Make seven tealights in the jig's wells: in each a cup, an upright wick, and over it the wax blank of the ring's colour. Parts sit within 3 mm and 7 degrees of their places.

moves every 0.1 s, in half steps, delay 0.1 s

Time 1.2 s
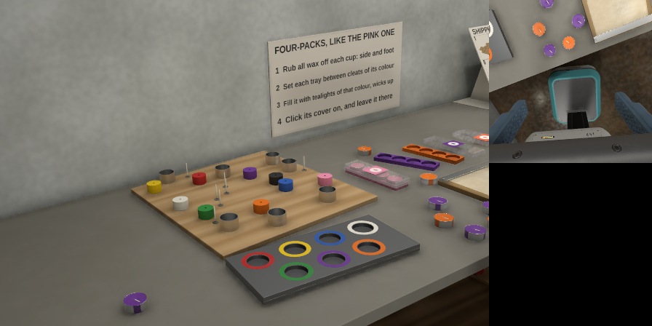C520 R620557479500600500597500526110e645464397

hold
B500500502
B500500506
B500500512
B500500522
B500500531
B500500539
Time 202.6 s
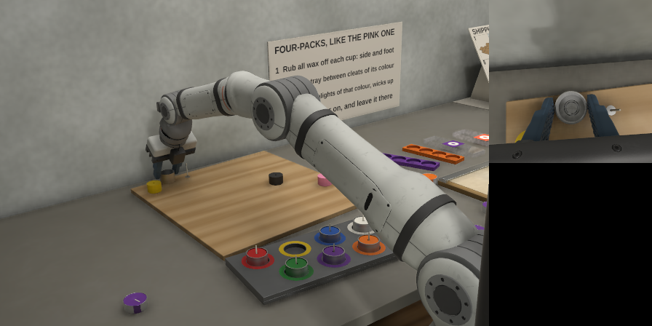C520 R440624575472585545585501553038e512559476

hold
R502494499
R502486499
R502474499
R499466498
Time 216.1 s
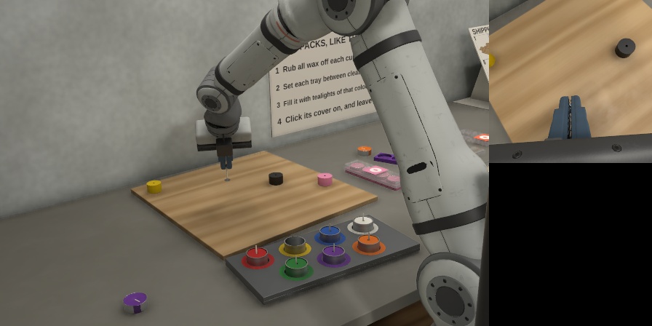C520 R483605530498585553600501503002e537513439

R557500403499510498500
R556500401499510498500
R558500400500510500500
R557504403498510501500
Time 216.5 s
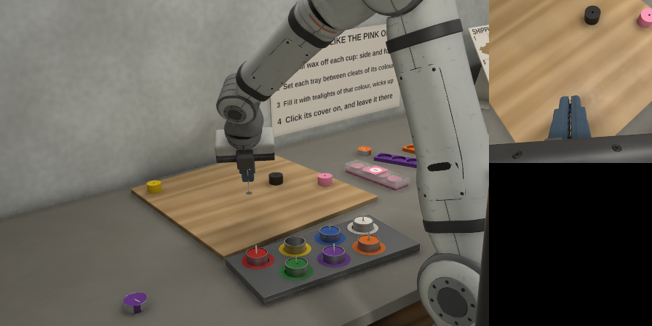C520 R496605510502585553600500496002e547506424

R557506405497510499500
R554510406497508499500
R553516409499508498500
R546520420500508500500
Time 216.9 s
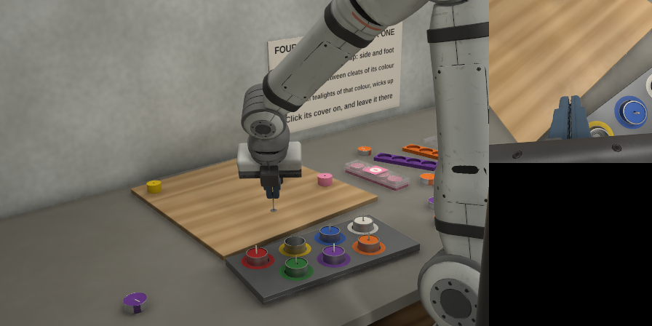C520 R507607490505585553600500490002e558502411

R537522436500508500500
R523522459
R512520476
R505516492
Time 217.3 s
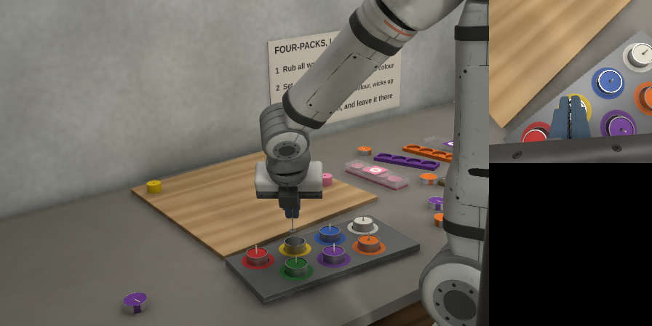C520 R514611479507584553599500486002e565501404

R501510497
hold
hold
R500500500
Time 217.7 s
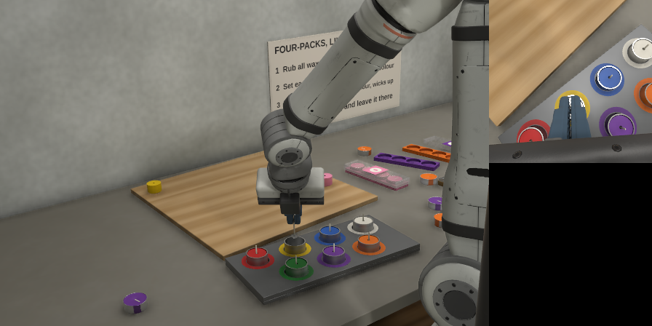C520 R515613478507585553599500486002e564501405

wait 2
R500506500
R500512500
R500518500
R500518500
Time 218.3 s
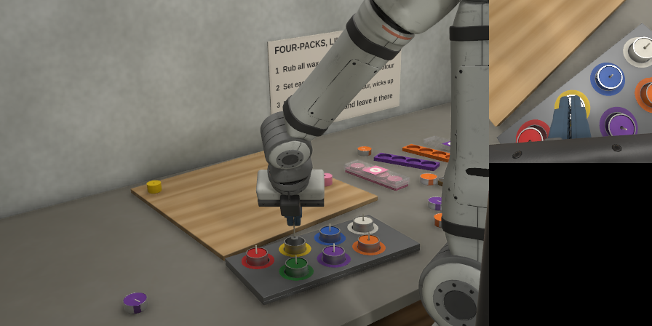C520 R515614478507585553599500486002e563501405

R500520500
R499520498
R499518498
R500514500
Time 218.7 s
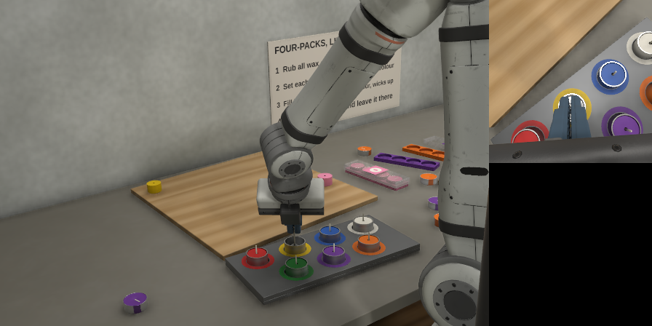C520 R515618478507585553599500486002e561502408

R500510500
R500508500
hold
hold
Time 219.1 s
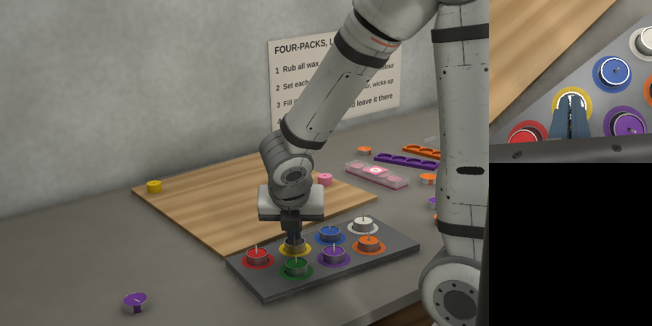C520 R515621478507585553599500486002e558502409

hold
R502500499500502500514
hold
R500500500
hold
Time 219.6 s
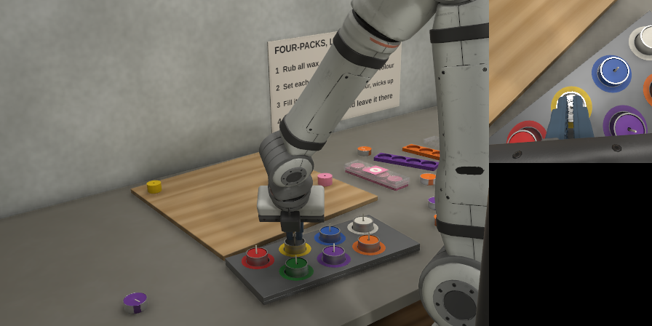C520 R515621478508585553599500485011e558502409

hold
hold
R500494500500500500531
R500486500
R500478500
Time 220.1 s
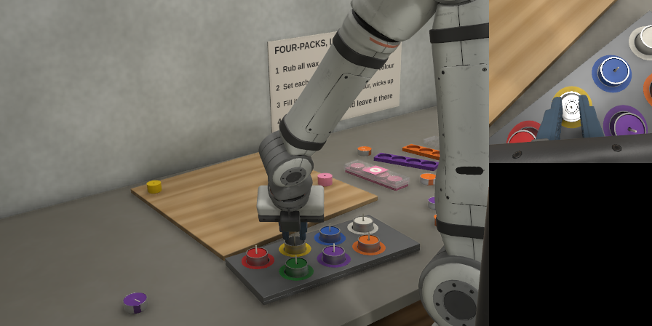C520 R515621478508585553599500485025e559502409

R498474501
R494472507500498500500
R487472516498496501500
R472480532498492501500
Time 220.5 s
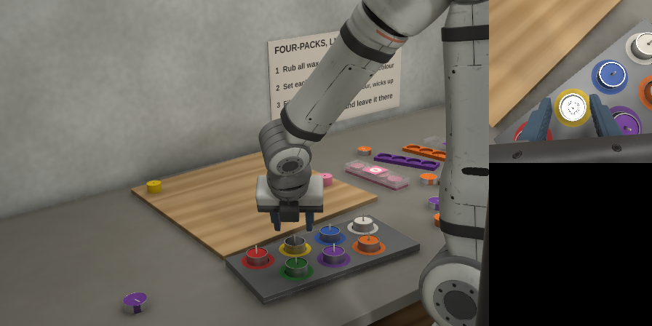C520 R514616478508585553599500486047e562501407

R456488547497488499500
R439496564497484499500
R428498575496482501500
R422500582496480501500
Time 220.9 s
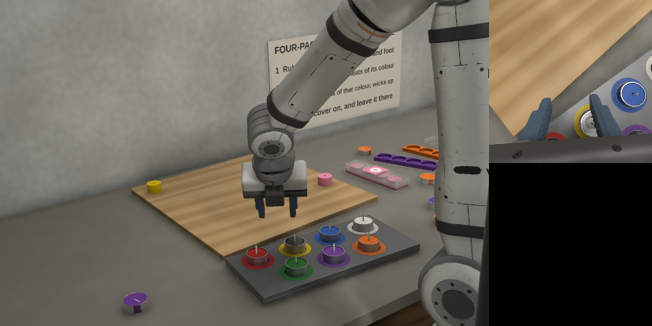C520 R506613487504586551600500494047e557502411

R421500584496480500500
R421500584496480500500
R419500585496480501500
R419500585498478501500
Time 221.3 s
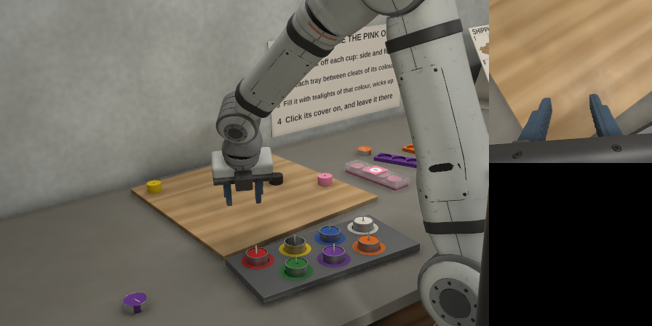C520 R489613504497588548600500508047e545506424

R419500585498478501500
R421500584497480499500
R421498584496480500500
R421498584496480500500
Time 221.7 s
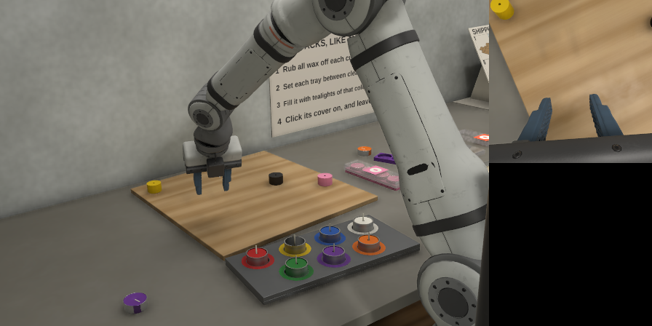C520 R472613521490589545597500522047e533514438

R419500583498478501500
R419500583498478501500
R421500584497480499500
R423502584497480499500
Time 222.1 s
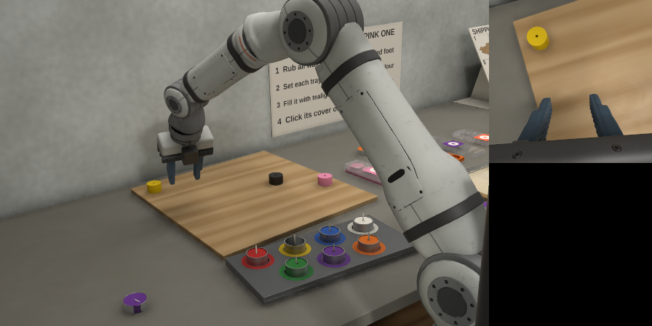C520 R455613538484590540593500537047e523526452

R423504579497480499500
R434506568498484501500
R446508555498488501500
R465508537500490500500
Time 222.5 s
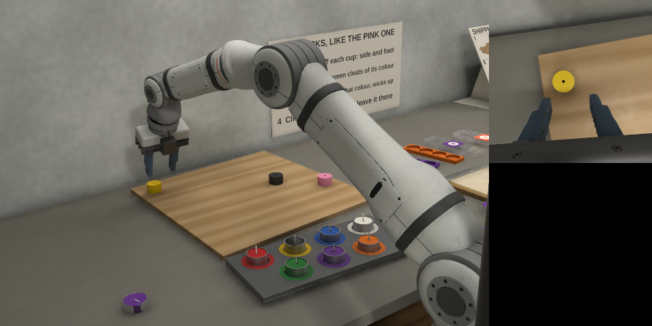C520 R440614554480592535587501549047e512545466

R480508521
R493504509
R497502503
hold
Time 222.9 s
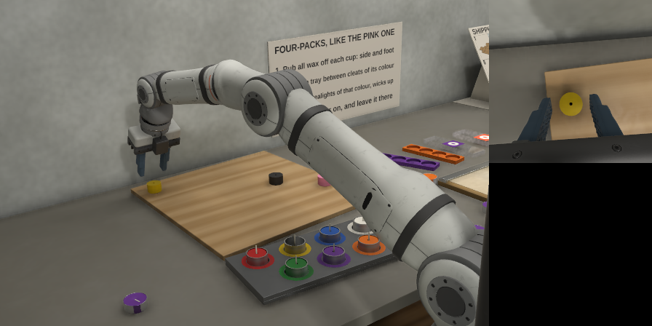C520 R435615560479592533585501553047e508556471

hold
hold
hold
R499508498500500500495
R499516498
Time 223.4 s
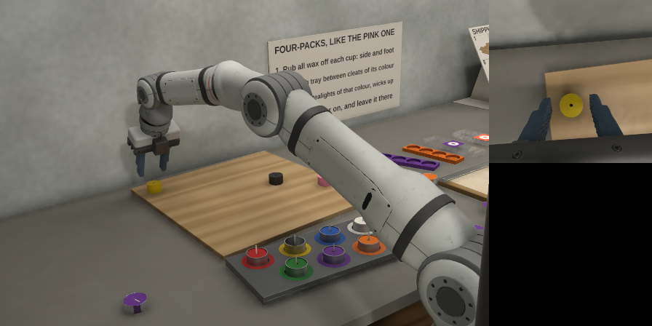C520 R435616560478592534585501553047e508556471

R500522500
R502522499
R502522499
R500520500
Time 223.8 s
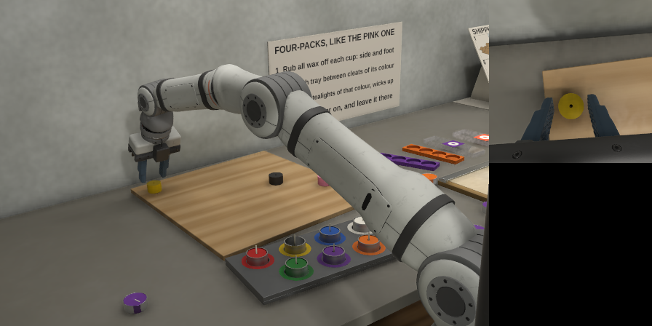C520 R435621560478592534585501553042e508557471

R500516500
R500512500
hold
hold
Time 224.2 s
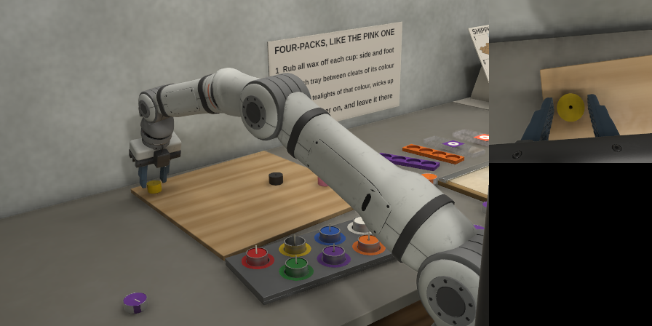C520 R434623560478592534585501553042e508557471

hold
R501498497500498500497
hold
R500498500
R500500500500502500497
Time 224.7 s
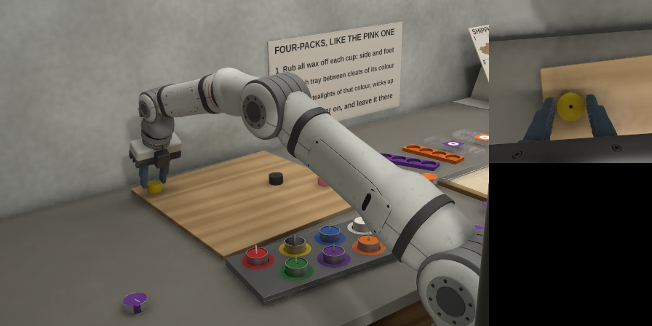C520 R435623560478592534584501554039e508557471

R500500500
R500500500500500500497
hold
R500500500500500500497
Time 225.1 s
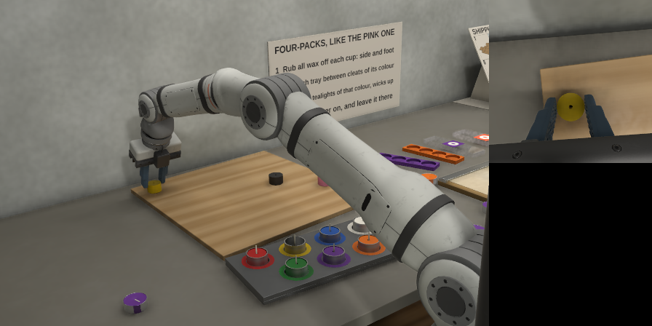C520 R434623560478592534585501553034e508557471

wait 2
R500498500
R500494500
R500486500
R502474499
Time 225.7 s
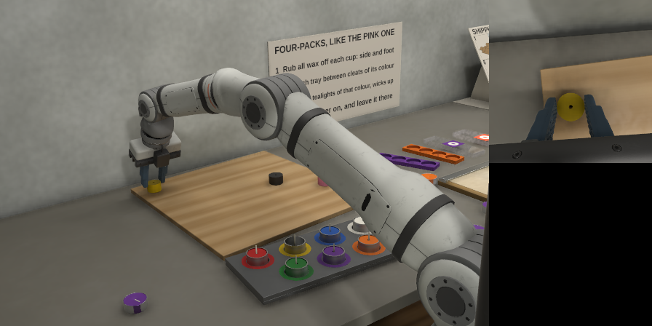C520 R434623560478592534585501553034e508557471

R502466499
R503460497
R507456491
R519456478500502500500
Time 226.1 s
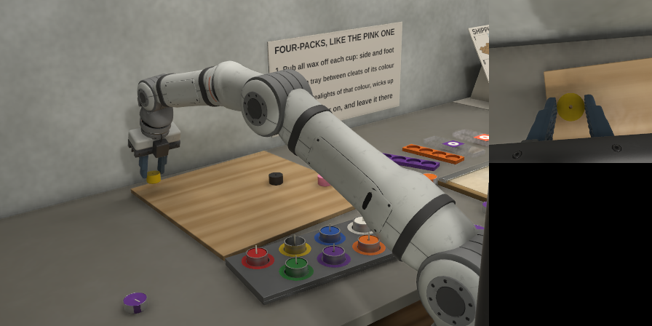C520 R435616559478592534585501553034e509556471

R534460465500504500500
R551470448500506500500
R563478435500508500500
R572488425500510500500
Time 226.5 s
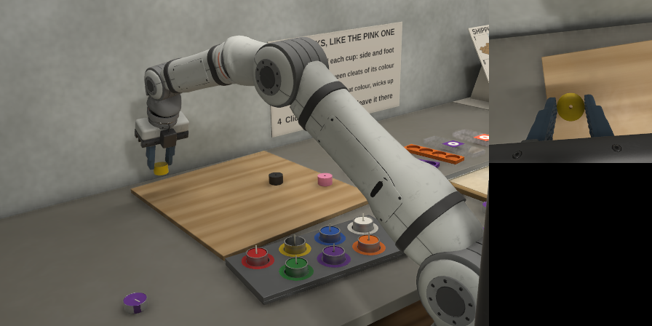C520 R443609551479592535586501550034e514542464

R573496422500510500500
R575500422498510501500
R575500422497510499500
R575500422499510498500
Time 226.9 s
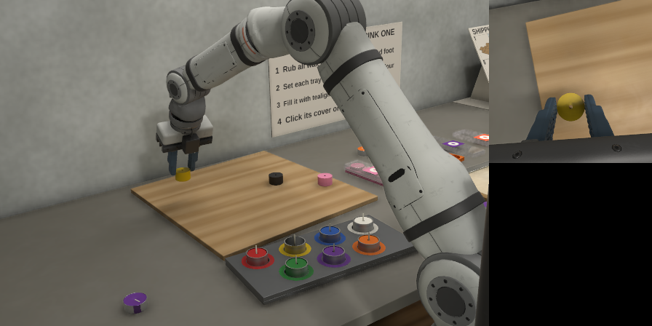C520 R458608536481591536590501544034e525524451

R574502420499508498500
R575500422499508498500
R575500424497510499500
R573500422498510501500
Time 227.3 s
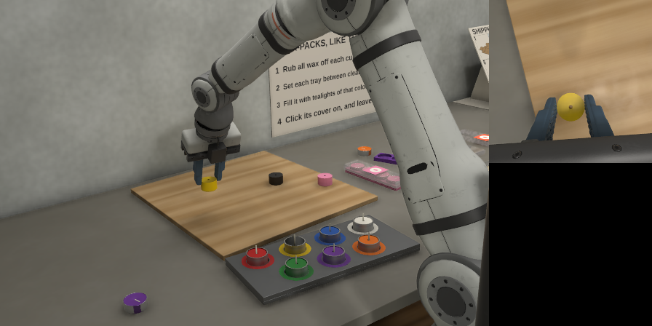C520 R476608518485591537593501537034e539511435

R575500422500510500500
R575498422499510498500
R573500422499510498500
R573500422499510498500
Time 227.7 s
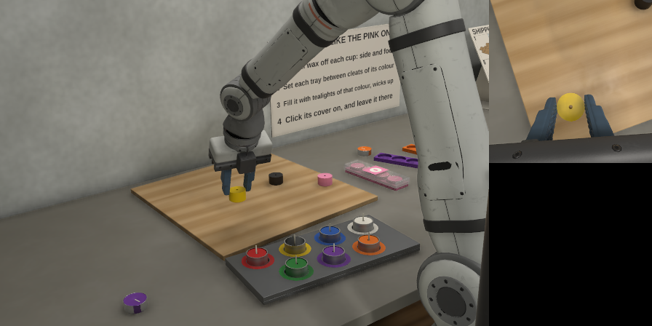C520 R490608504487591538595500531034e548506425

R575500422500508500500
R574502424498508501500
R571508428497510499500
R560512438499508498500
